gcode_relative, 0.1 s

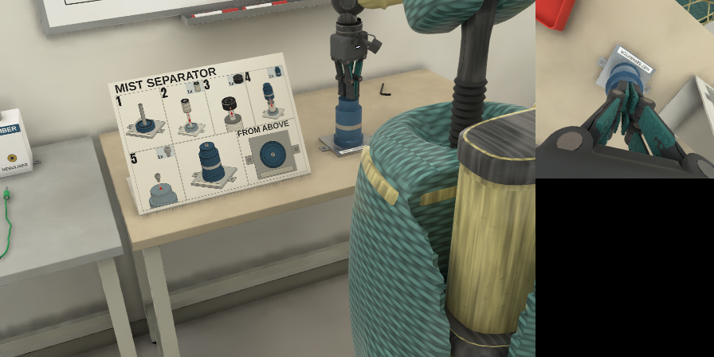R 676 -136 151, 1 0 -100, -28 96 0, 3. Base. Camera -585 515 700, 83 -27 -49, -35 -94 -6

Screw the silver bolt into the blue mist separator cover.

G91 G1 X0.0 Y0.0 Z0.0 A0.1 B0.0 C-11.9 S0.0
